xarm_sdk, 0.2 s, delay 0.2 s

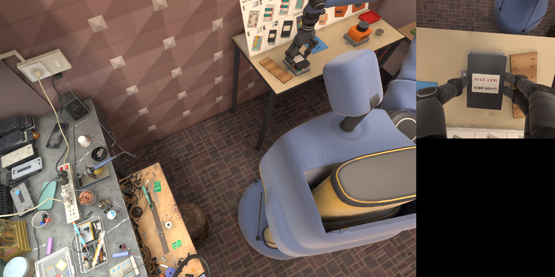R 661 -173 860, -6 -1 -100, -27 96 0, 71, tips 0 -47 176, 15 46 177, -15 46 175. Base. Camera -240 435 1849, 47 -4 -88, -18 -98 -6
arm.set_servo_cartesian([660.8, -173.0, 860.0, 179.7, -3.5, -164.4])
arm.set_gripper_position(394)
arm.move_thumb(0.0, -47.2, 176.1)
arm.move_index(15.2, 45.9, 177.3)
arm.move_middle(-15.2, 45.8, 175.3)
base.move(0.0, 0.0, 0.0)

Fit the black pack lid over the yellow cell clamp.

arm.set_servo_cartesian([659.8, -173.9, 850.4, 179.7, -3.9, -164.5])
arm.set_gripper_position(311)
arm.move_thumb(0.0, -17.2, 168.8)
arm.move_index(15.2, 22.2, 173.3)
arm.move_middle(-15.2, 21.2, 169.1)
